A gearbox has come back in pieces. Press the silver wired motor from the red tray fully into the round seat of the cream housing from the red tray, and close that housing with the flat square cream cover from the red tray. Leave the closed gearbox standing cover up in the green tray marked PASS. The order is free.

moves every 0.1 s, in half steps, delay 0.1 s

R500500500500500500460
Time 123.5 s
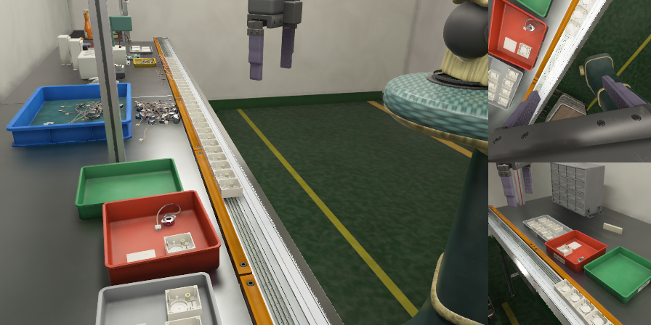C525 R511544437500600500551500586110e572439453

R494506499500512500460
R482518496500530500460
R465536492500540500460
R447554488500544500463
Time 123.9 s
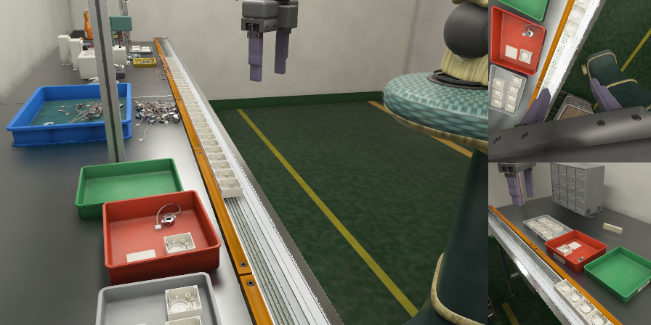C525 R507548436500600500566499576049e568442450

R433568486500546500500
R426576487500546500500
R423580487498544501500
R422580485500544503500
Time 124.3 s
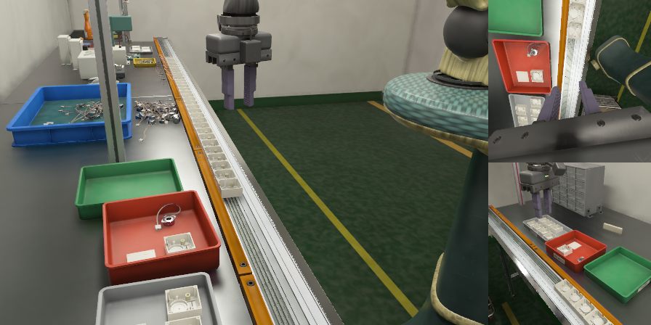C525 R492564433501600500587499549033e551455444

R422580485500544503500
R422580485500544500500
R422582485500544500500
R424584484500544503500
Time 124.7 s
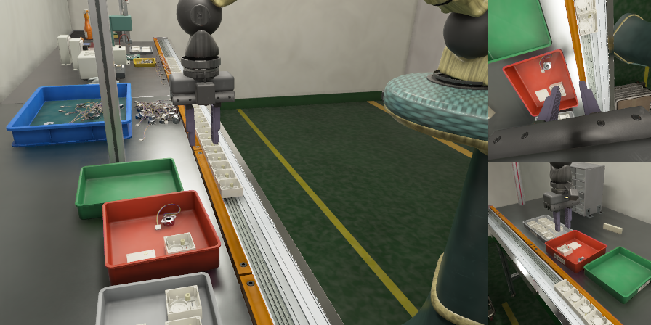C525 R475582430501600500598499518033e536474437

R435582485500544503500
R446578489500544503500
R462564494498536501500
R476544496498522501500
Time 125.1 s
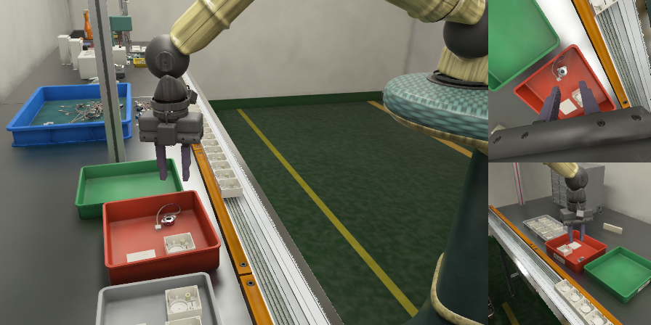C525 R464598427501600500599499488033e527494433

R489522499
R497508500501502502500
hold
hold
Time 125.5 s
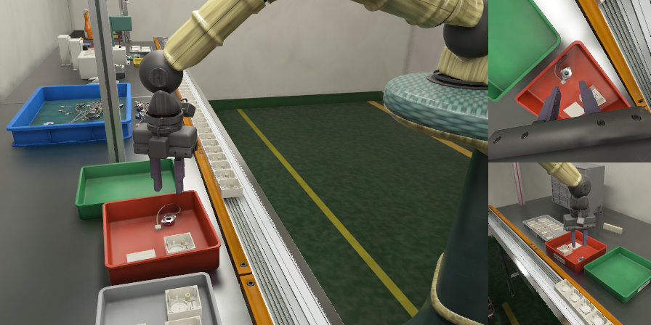C525 R462602427500600500599500483033e526498433

R500500500
R496512498
R493528498
R492548496
R493558498
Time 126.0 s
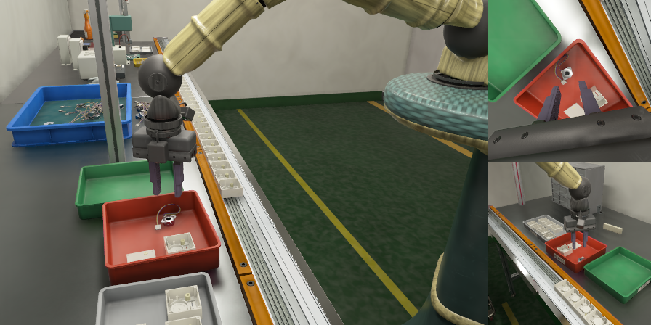C525 R461606427500600500599500484033e525503433

R496550498
R497534500
R500516500
hold
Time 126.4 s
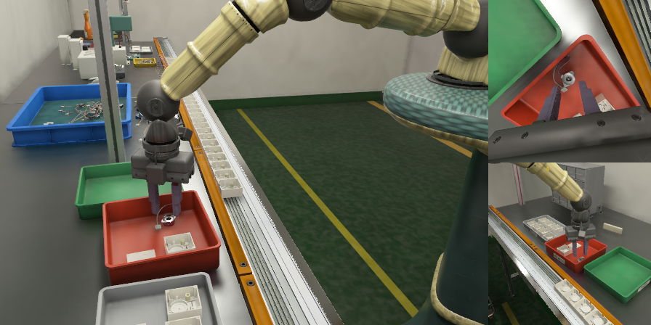C525 R460615427500600500599500484033e523510433

hold
hold
hold
R501508502
R501518502
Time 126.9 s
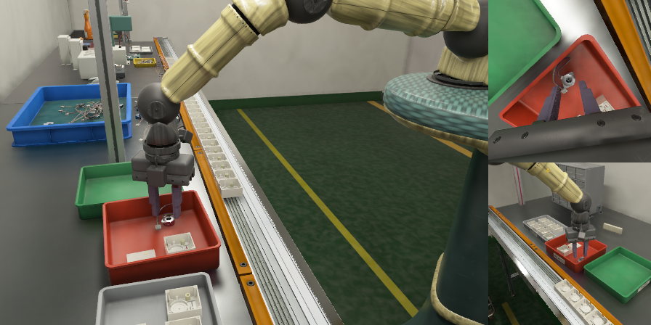C525 R460616427500600500599500484033e523510433

R500520503
R498514501
R500508500
hold
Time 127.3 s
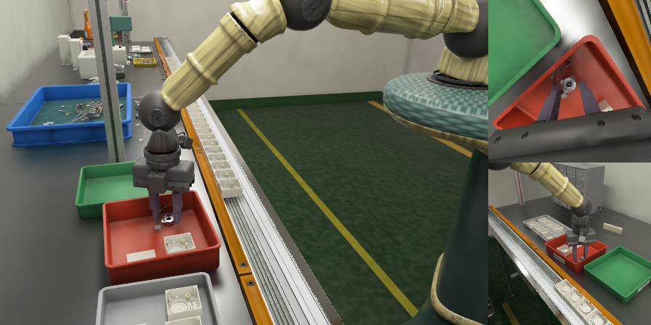C525 R460619427500600500599500484033e523513433

hold
hold
hold
R501500502500500500496
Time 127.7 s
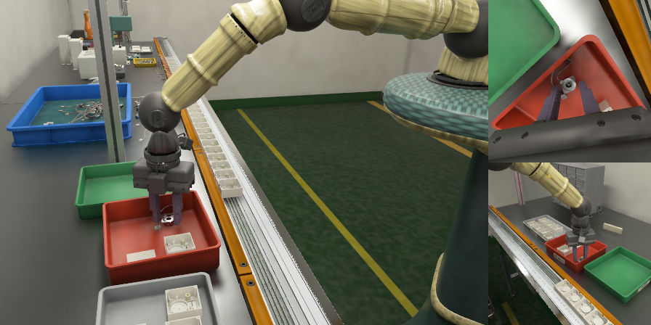C525 R460619427500600500599500484033e523513433

hold
R500498500500500500496
hold
R500498500500500500496
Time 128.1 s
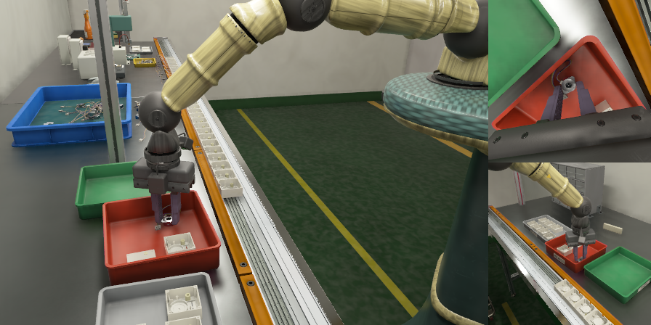C525 R460619427500600500599500484025e523513433

hold
hold
hold
R500500500500500500496
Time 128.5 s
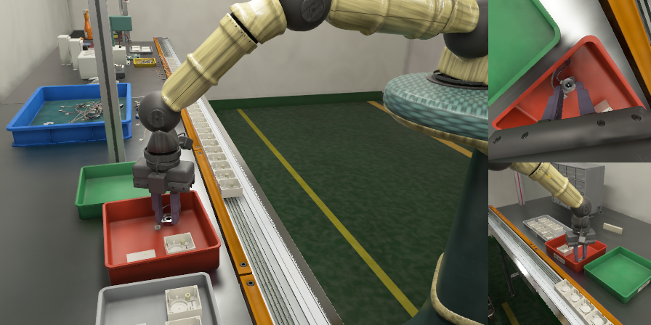C525 R460619427500600500599500484024e523513433

R500496500
R500484500
R500470497500496500500
R501456494500486500500
R500454490500478500500
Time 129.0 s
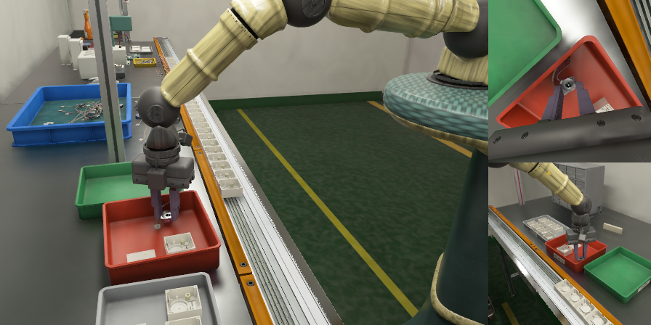C525 R460615427500600500599500486024e524509433

R498470484500472500500
R496488482500474500500
hold
R500500497
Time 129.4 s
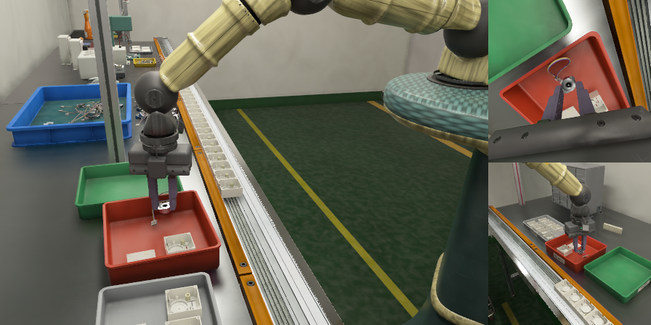C525 R459610424500600500600500504024e524507433

hold
hold
hold
R500500500
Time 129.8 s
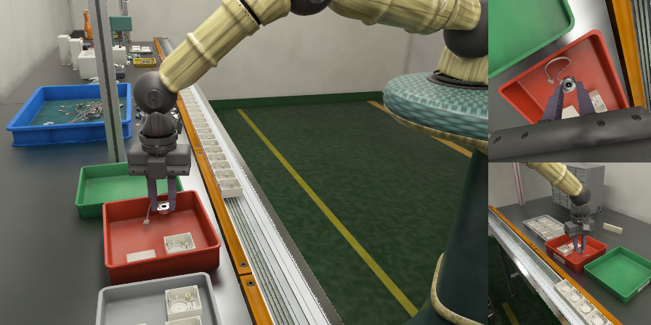C525 R460610424500600500600500504024e524507433

hold
hold
hold
hold
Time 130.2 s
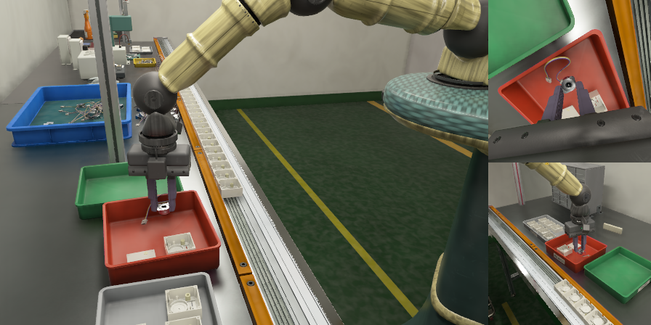C525 R459610424500600500600500504024e524507433

R504498492500472500500
R508498481500446500500
R514496469500436500500
R519496460500436500500
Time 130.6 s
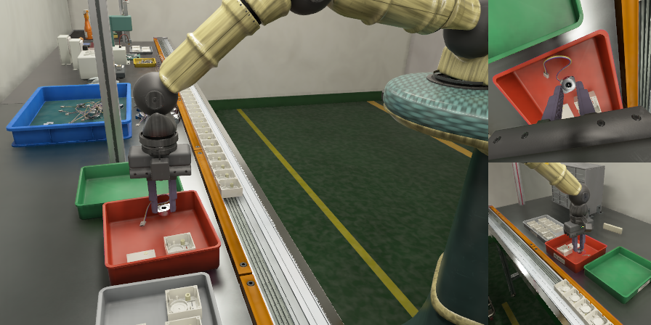C525 R461610421500600500596500529024e524506432

R521494453500436500500
R522496450500436500500
R521500453500436500500
R522504460500436500500
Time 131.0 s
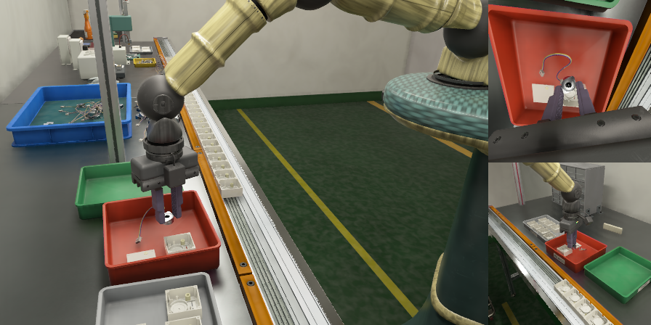C525 R465609411500600500571500570024e526504429

R519508470500436500500
R517514479500440500500
R513516487500460500500
R511514491500482500500
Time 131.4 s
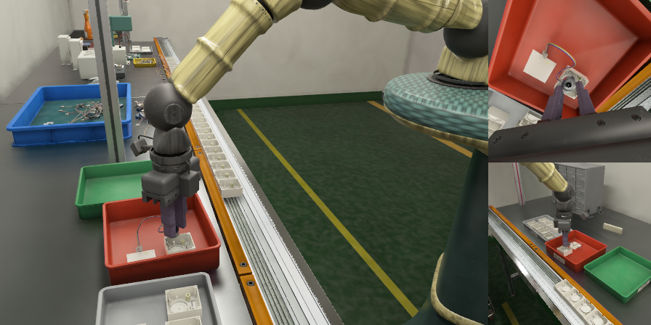C525 R469612405500600500534500594024e526505429

hold
hold
hold
hold
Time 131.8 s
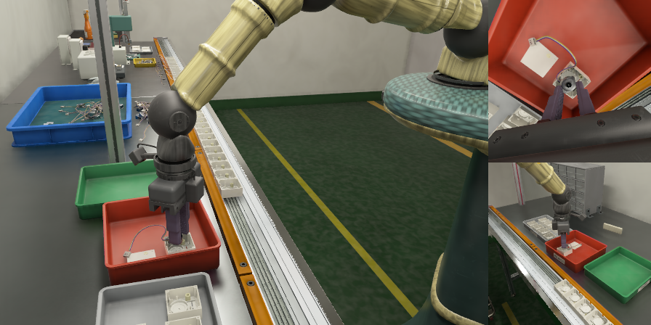C525 R470613404500600500530500595024e526505428

hold
hold
hold
hold
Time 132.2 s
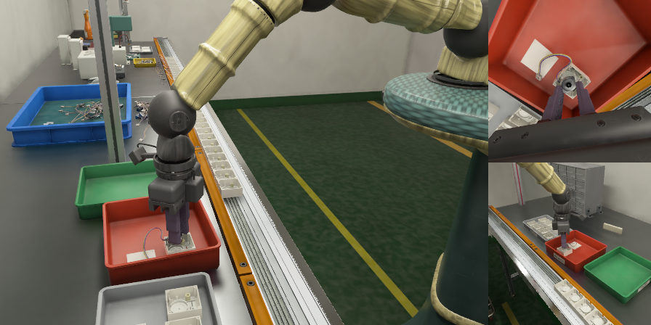C525 R470613404500600500530500595024e526505428

hold
hold
R500506500
R498512501
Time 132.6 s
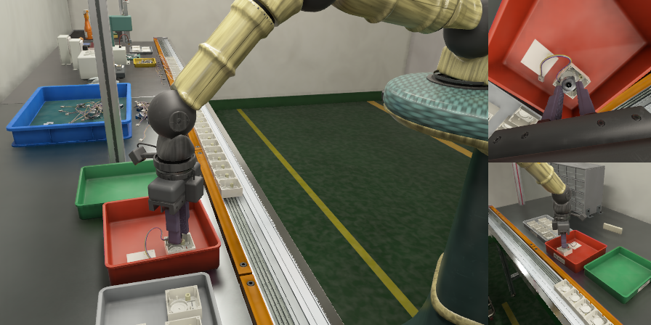C525 R470613404500600500530500595024e526505428

R498514501
R498510501500502500500
R500506500500516500500
R502502499500530500500
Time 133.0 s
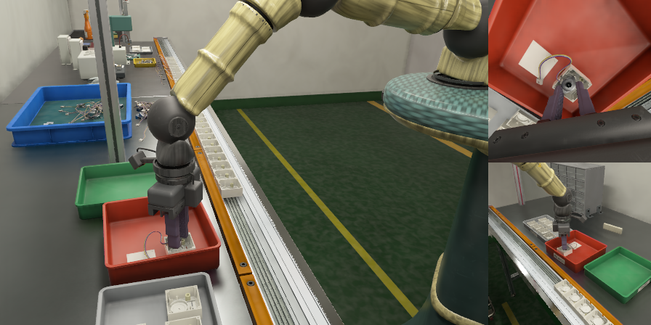C525 R469616404500600500532500595024e526507428

R500500497500536500500
R500498497500534500500
R500502500500522500500
R500504500
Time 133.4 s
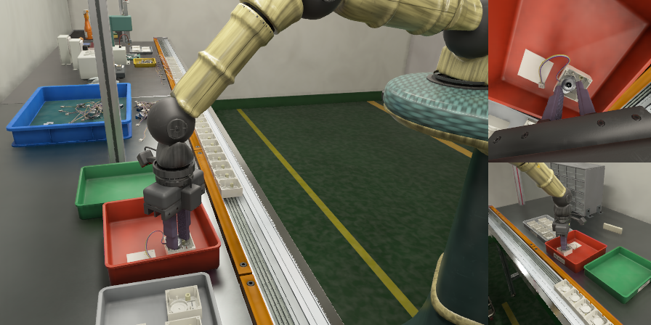C525 R469616404500600500554500584024e526508426

hold
hold
R500500500500500500510
R500498500500500500508
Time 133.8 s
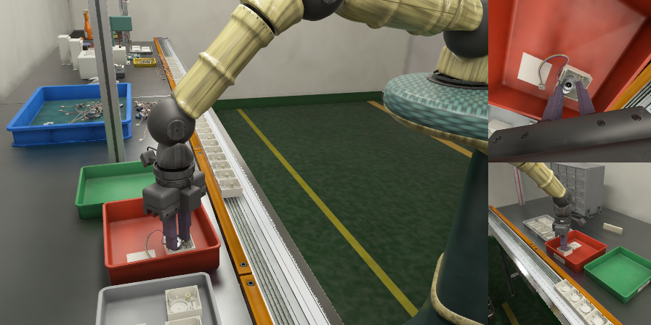C525 R469616404500600500555500583024e526508426

hold
R500496500
R500492500
R500490500
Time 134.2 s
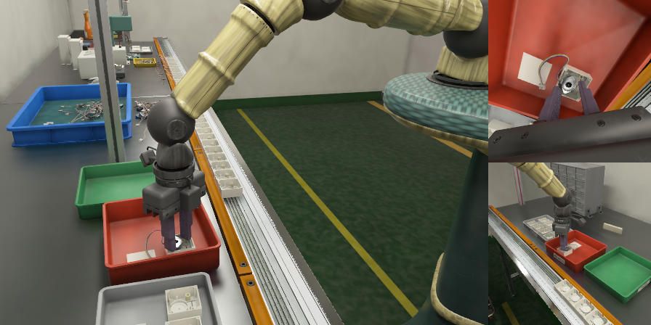C525 R469616404500600500555500583032e526507426

R498490501
R497494505500500500469
R494496505
R494500505
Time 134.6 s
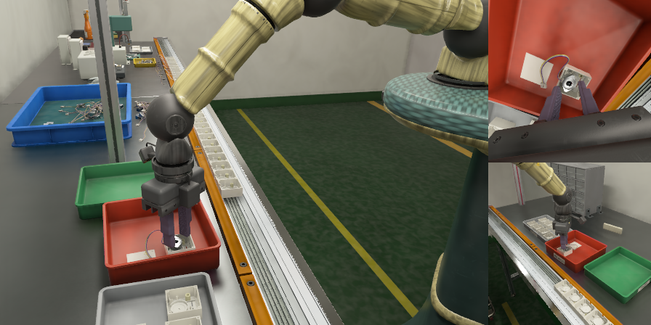C525 R468614405500600500555500583010e526507427

R497502502
R500504500
hold
hold
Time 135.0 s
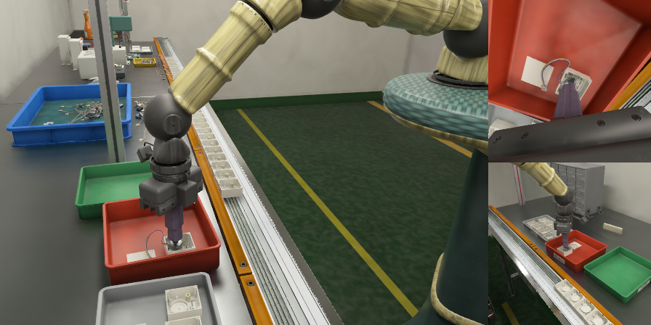C525 R468615405500600500555500583000e526508427

R500500500
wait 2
R501506502
R501514502
R500518500
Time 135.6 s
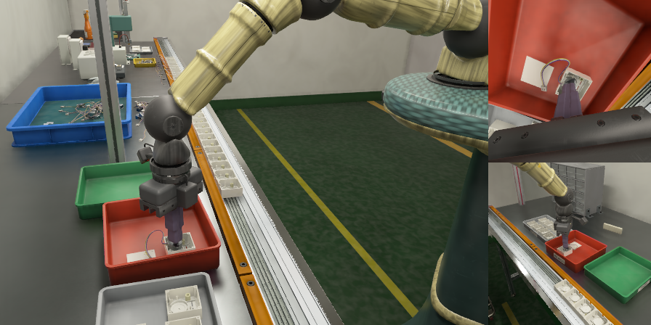C525 R468616405500600500555500583000e526509427

R500520500
R500528500
R500530500
R502528499
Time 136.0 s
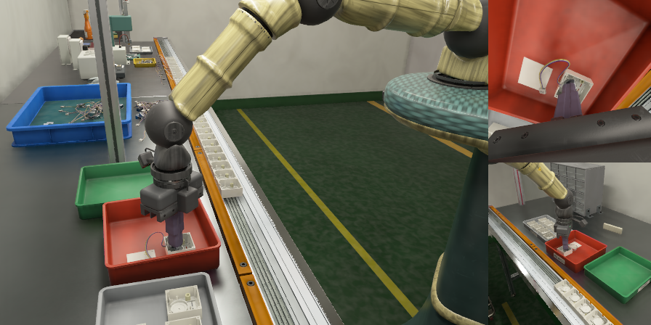C525 R468618405500600500555500583000e525511427

R502534499
hold
hold
hold
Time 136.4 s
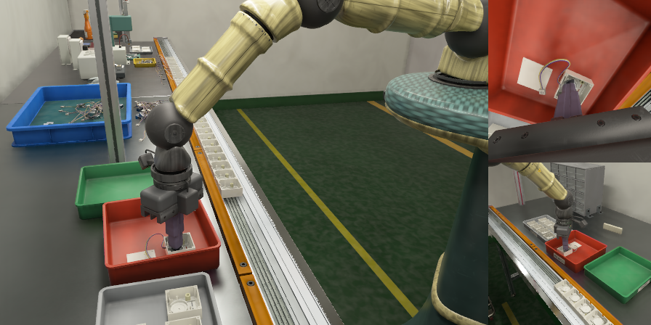C525 R468618405499600500555500583000e525512427

R502516499
R501502502
R501498512
R500498523
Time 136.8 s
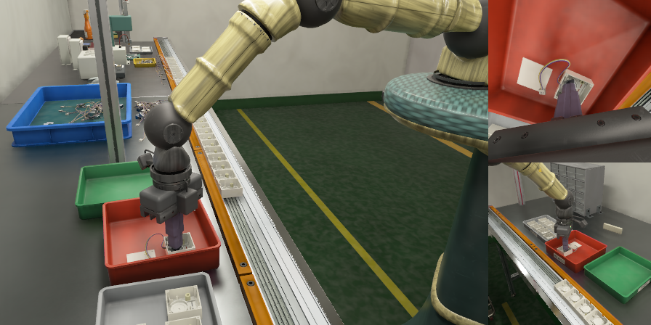C525 R468618405500600500555500583000e525510427

R500498533
R498498537
R498498537
R499498534
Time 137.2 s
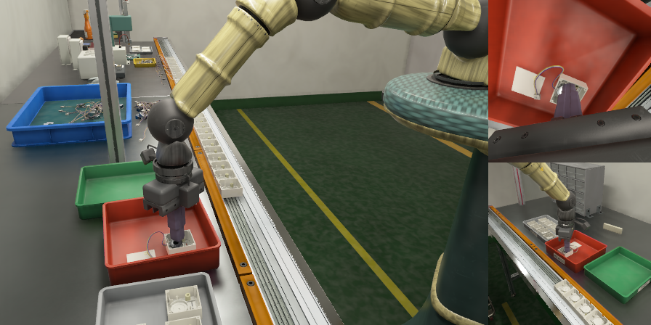C525 R468618412500600500555500583000e524508431

R499500531
R500500526
R500500516
hold
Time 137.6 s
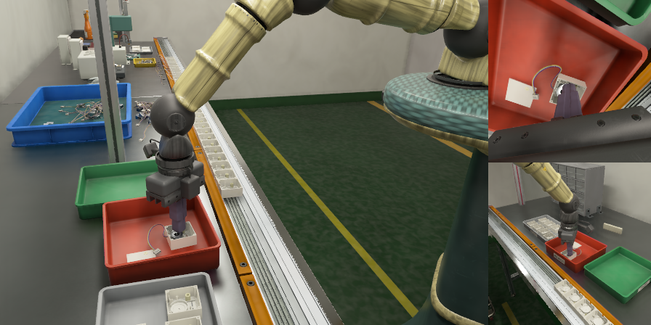C525 R467618418500600500555500583000e524506435

hold
hold
R502490496500494500500
R502478493500488500500
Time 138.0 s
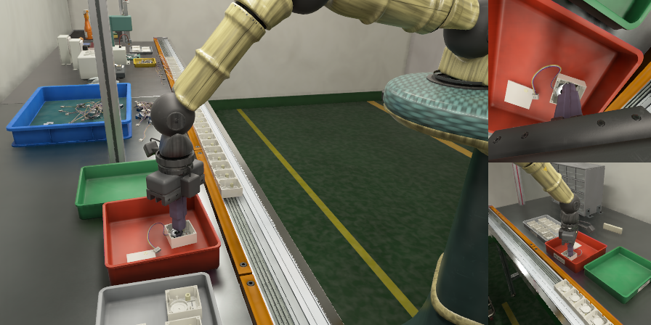C525 R467617418500600500554500584000e524506435

R499468488500476503500
R492466481500468503540
R482476468500464503540
R472490458500462503540
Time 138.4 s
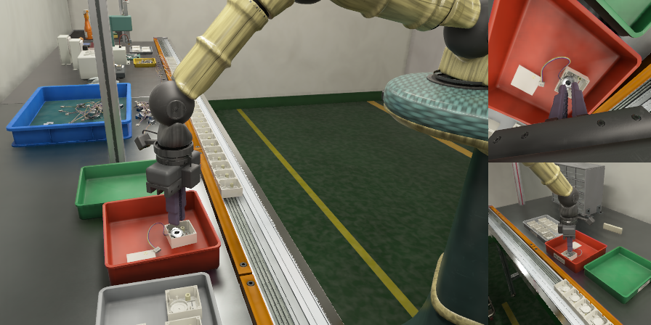C525 R466611414498600500535501594030e524503434

R468498456501462504529
R467500455501464504500
R466500453501464504500
R469502454500462503500
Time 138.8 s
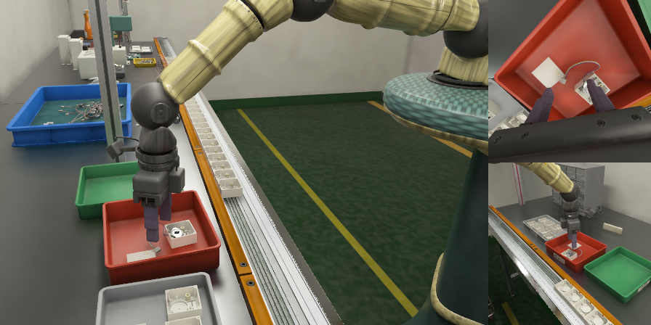C525 R459611405496600499508501600059e524512431

R471508459500462503500
R477516467501464504500
R487524480501464504500
R495526491500466503500
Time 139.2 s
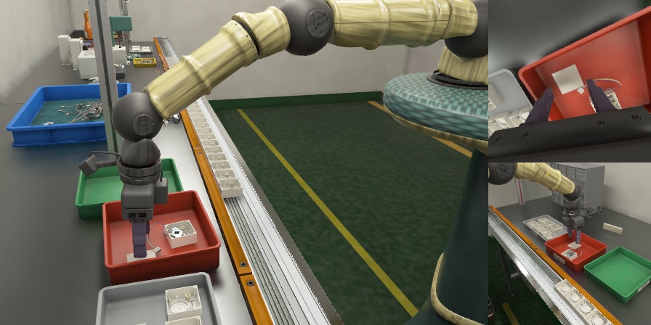C525 R454614398494600498480500598059e524525428

R497522500500476503500
R498514501501486502500
R500506500
hold
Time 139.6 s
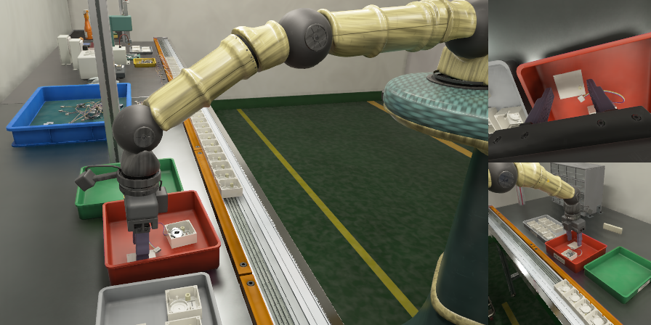C525 R453617398493600498468500595059e524529428

hold
hold
R500508500498500501500
R498516501498500504500
R498518501
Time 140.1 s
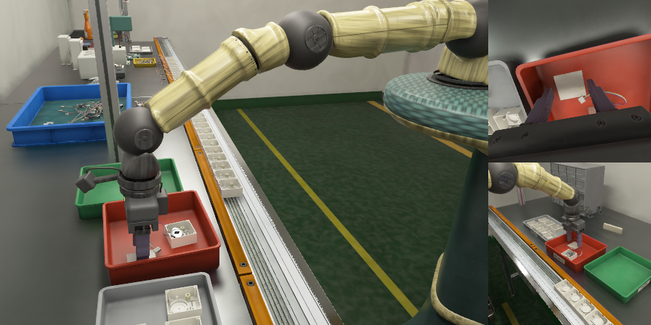C525 R453619398492600497468500595059e524529428

R498512501
R500508500
hold
hold
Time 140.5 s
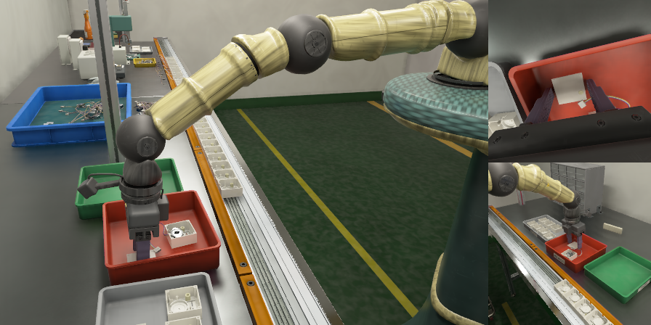C525 R453621398492600497468500595059e524531428

hold
R502500499500500500496
hold
R500500500500500500496
hold
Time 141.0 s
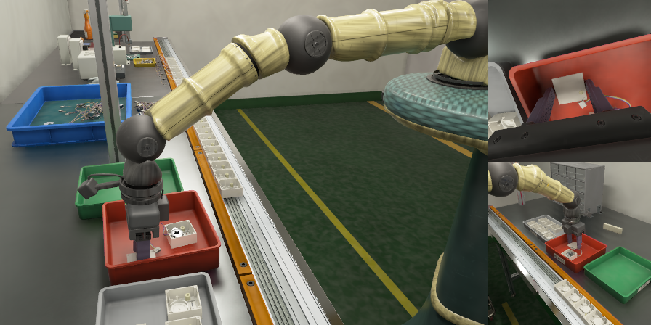C525 R453621398492600497468500595052e524531428

R501500502500500500496
hold
hold
hold
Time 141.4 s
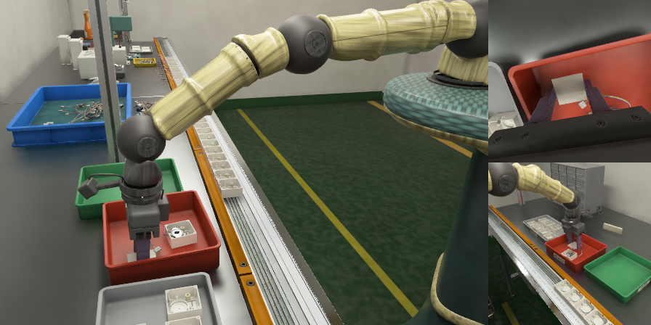C525 R453621398492600497468500595050e524530428

R500498500500500500496
hold
hold
hold
R496498498
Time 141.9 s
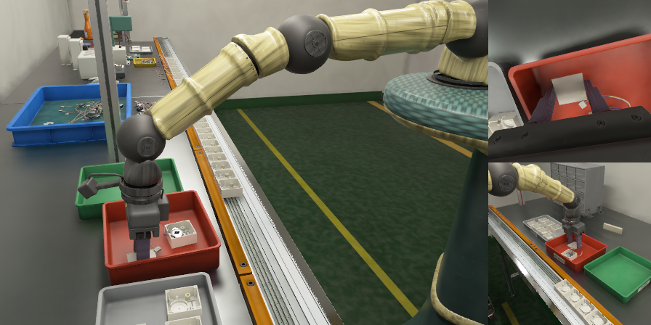C525 R453621398492600497468500595050e524530428

R493494495
R495482497
R499466498
R505450506500498500500
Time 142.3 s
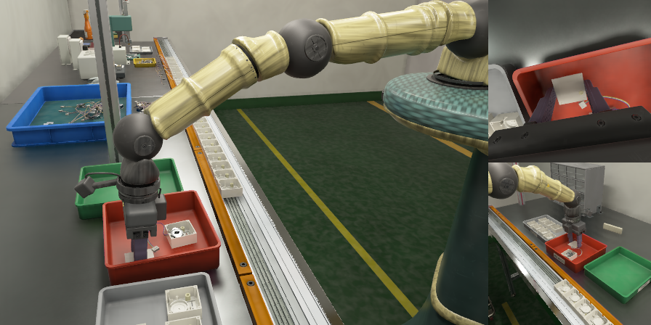C525 R452618397492600497468500595050e524529428

R512448516500496500500
R524464534500496500500
R539486553500494500500
R547498563500492500500
